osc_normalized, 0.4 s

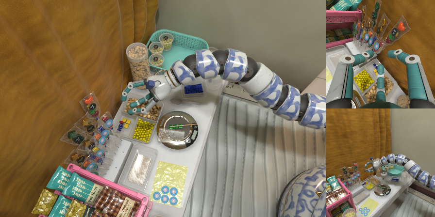R 913 284 493, 42 81 -41, 84 -52 -17, 38, tips 0 -27 147, 24 13 146, -23 14 146. Camera 570 471 1185, 32 -32 -89, -74 -67 -3

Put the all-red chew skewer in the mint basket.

[0.201, 0.087, -0.128, 0.092, 0.128, 0.060, 0.46, 0.000, 0.000, 0.000, 0.000, 0.000, 0.000, 0.000, 0.000, 0.000]
